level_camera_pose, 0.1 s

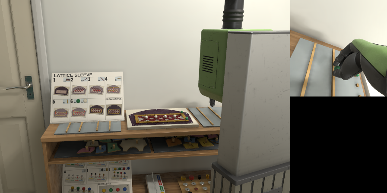R 416 480 1524, 1 100 4, 25 -4 97, 9, tips 15 34 125, 24 57 126, 6 59 125, -10 41 60. Base. Camera 548, 0 27 96, 100 0 0
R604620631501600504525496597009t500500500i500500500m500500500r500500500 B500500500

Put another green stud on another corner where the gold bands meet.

R604620631501600504525496597000t501505499i499496499m500499500 B500500556
